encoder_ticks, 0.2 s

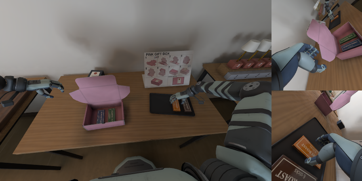R joints 114 47 10 74 -10 -50 -108, 496 -366 840, 0 0 -100, 22 98 0, 66, tips 13 0 104, 18 79 105, 3 79 105, -11 79 102. L joints 156 60 9 86 16 -55 -100, 500 378 1053, 11 -18 -98, -49 85 -21, 44, tips 13 -11 104, 18 -68 105, 3 -68 105, -10 -69 102. Torso joints 725. Base. Camera 132 -9 1455, 64 -7 -76, -11 -99 0
3344,2586,2163,2892,1934,1474,822,66,13,0,104,18,79,105,3,79,105,-11,79,102,3819,2735,2151,3027,2227,1419,909,44,13,-11,104,18,-68,105,3,-68,105,-10,-69,102,725,0,0,2048

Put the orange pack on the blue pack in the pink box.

3294,2585,2183,2867,1915,1485,819,66,13,0,104,18,79,105,3,79,105,-11,80,102,3821,2736,2150,3028,2228,1420,909,45,13,-12,104,18,-68,105,3,-68,105,-10,-69,102,725,0,0,2048
